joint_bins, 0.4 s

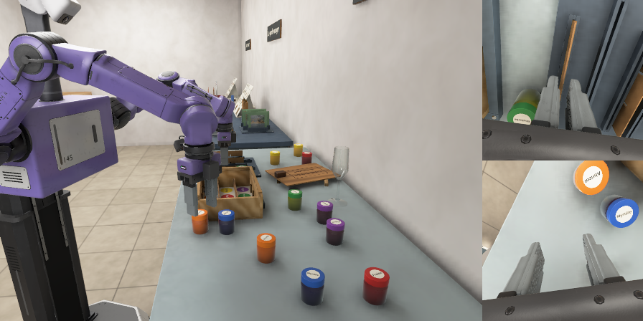R joints 139 -3 14 77 12 -73 61, 581 -140 108, 0 0 -100, 40 92 0, 51. L joints 141 64 33 108 -46 -90 79, 470 352 58, -1 0 -100, -36 93 0, 14. Torso joints 693. Base. Camera 857 -769 434, -26 92 -30, 96 27 -1

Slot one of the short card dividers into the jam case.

128 128 128 128 128 128 128 139 120 126 126 125 121 139 123 38 128 128 128 128
